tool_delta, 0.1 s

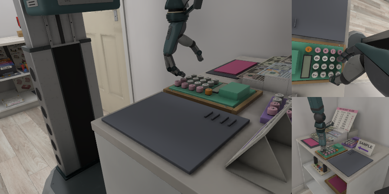R 124 187 649, 60 80 7, -79 60 -9, 56, tips 15 12 125, 21 82 126, 4 83 125. Camera 1041, -3 40 92, 100 7 0

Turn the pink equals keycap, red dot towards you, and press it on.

R504504502500509511501i500501500m500500500
